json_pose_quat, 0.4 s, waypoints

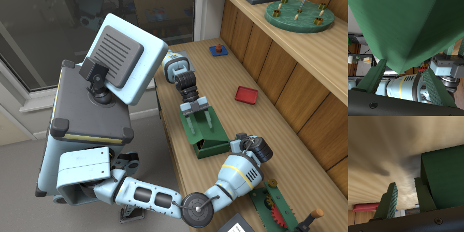R 648 -154 36, 0 68 -73, -100 -1 -1, 31. L 496 -121 151, 11 -73 -67, 98 -1 18, 66. Base. Camera 286 -560 816, 14 62 -77, 97 -26 -4
{"right": {"position": [0.648, -0.154, 0.036], "rotation": [0.260, -0.663, 0.653, 0.259], "gripper": 0.031}, "left": {"position": [0.496, -0.121, 0.151], "rotation": [0.339, 0.675, 0.616, -0.224], "gripper": 0.066}, "base": [0.000, 0.000, 0.000]}

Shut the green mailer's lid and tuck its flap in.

{"right": {"rotation": [0.262, -0.663, 0.653, 0.256]}, "left": {"position": [0.516, -0.122, 0.137], "rotation": [0.347, 0.678, 0.613, -0.210]}}
